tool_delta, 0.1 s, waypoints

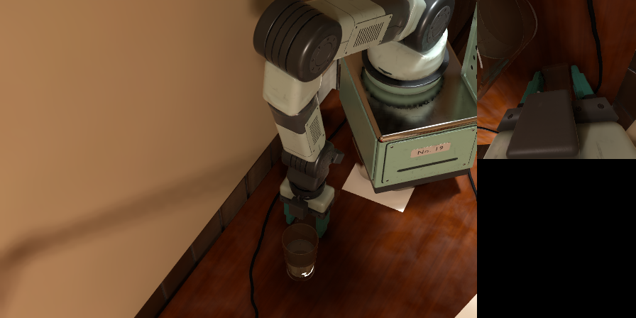R 43 1356 871, -1 100 -1, -86 0 51, 58. Camera 1371, -6 79 61, 100 7 0

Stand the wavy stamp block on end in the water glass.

R500500499501499499475
